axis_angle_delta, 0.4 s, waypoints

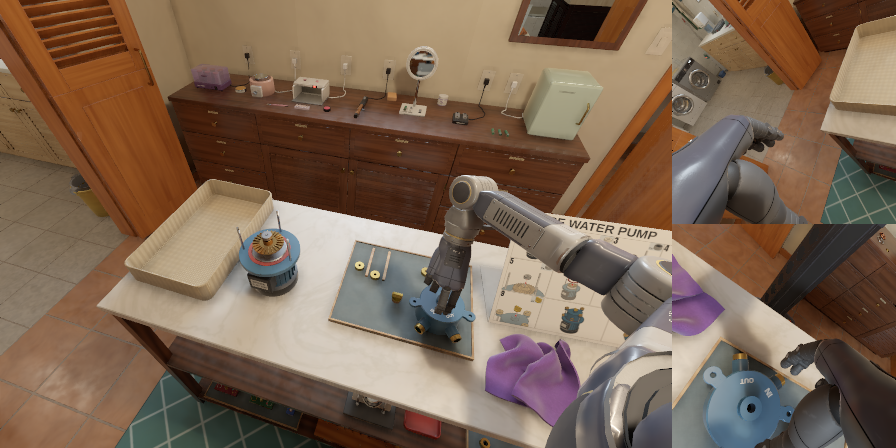R 433 -334 145, 17 -11 -98, -82 53 -20, 86, tips 15 -4 124, 24 97 125, 6 98 125, -10 40 66, -21 39 60. L 378 441 406, 1 0 -100, -94 -35 -1, 96, tips 15 12 123, 21 -106 124, 4 -106 125, -13 -107 122, -28 -104 102. Base. Head -12 45. Camera 95 0 744, 70 -15 -70, -21 -98 1

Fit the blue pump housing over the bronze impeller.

right position: -0.6 -1.1 -2.5; rotation: -0.14 -0.11 0.98 3.4; gripper: 8.7; thumb: 0.0 0.0 0.0; middle: 0.0 0.1 0.0; ring: 0.0 0.0 0.0; little: 0.1 0.0 -0.1
left position: 0.1 0.1 0.0; rotation: -0.47 0.88 0.11 0.1
base: 0.0 0.0 0.0
